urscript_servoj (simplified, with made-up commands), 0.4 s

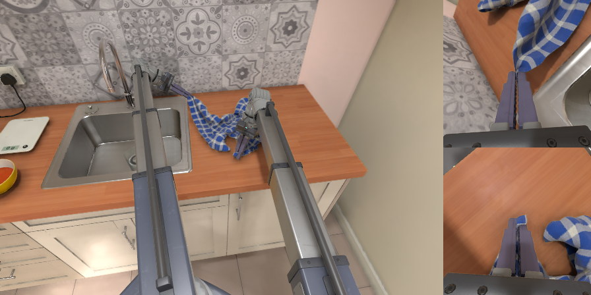R joints -41 199 202 18 -105 44, 565 370 928, -39 6 -92, 3 100 6, 3. L joints 53 227 226 49 -93 34, 696 739 988, 57 -49 -66, -79 -10 -60, 2. Torso joints 658. Camera 26 51 1610, 56 41 -72, 59 -81 0
right: servoj([-0.7107, 0.199, 0.202, 0.3178, -1.8279, 0.7657])
right: rq_move(246)
left: servoj([0.9299, 0.227, 0.226, 0.8467, -1.6238, 0.5895])
left: rq_move(247)
set_torso([0.658])

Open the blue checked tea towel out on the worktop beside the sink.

right: servoj([-0.6213, 0.194, 0.196, 0.4999, -1.8330, 0.5936])
right: rq_move(255)
left: servoj([0.9439, 0.209, 0.208, 0.8836, -1.5471, 0.2859])
left: rq_move(254)
